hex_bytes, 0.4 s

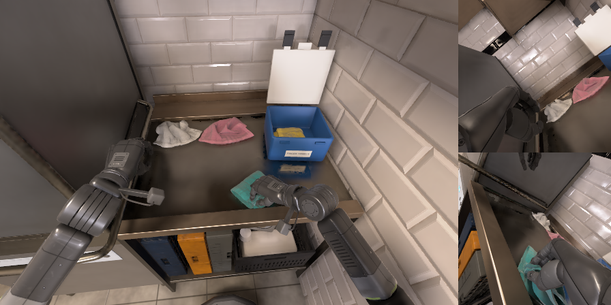R 88 575 344, -21 96 20, -68 -29 67, 3, tips 15 36 124, 21 54 127, 2 54 126, -12 45 121, -27 49 109. L -224 404 371, -1 79 62, 1 62 -79, 18, tips 15 -30 124, 21 -63 125, 4 -64 125, -12 -64 122, -28 -66 109. Base. Head -6 46. Camera 1476, 0 72 70, 100 0 0

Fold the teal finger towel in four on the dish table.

800800800800800800ED67C85E18F581D9B58997F992784F7F88DB81E7F28CE800800800800800800800D08800800800800800800800800800800800800800800800800800800800800
